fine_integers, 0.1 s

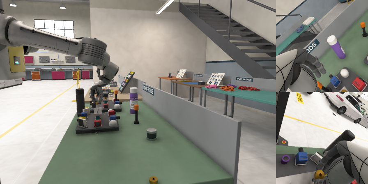R 506 114 125, 0 0 -100, -69 72 0, 17, tips 16 32 134, 26 66 135, 7 65 135, -11 46 60. L 586 391 258, 0 0 -100, -94 35 0, 45, tips 14 -20 134, 26 -81 136, 7 -82 136, -11 -43 71. Base. Camera 422 -1015 349, 30 94 -15, 95 -30 -1
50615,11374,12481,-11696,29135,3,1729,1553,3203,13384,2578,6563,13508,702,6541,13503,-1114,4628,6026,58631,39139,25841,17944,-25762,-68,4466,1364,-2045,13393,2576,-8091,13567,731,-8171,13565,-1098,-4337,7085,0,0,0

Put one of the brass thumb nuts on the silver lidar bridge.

50744,11316,12234,-11696,29135,6,239,1354,4793,12967,2364,5641,13218,643,5884,13181,-1110,4545,6085,58631,39131,25848,17946,-25764,-73,4467,1304,-1972,13461,2578,-8164,13565,766,-8180,13501,-1102,-4400,7024,2,-12,4
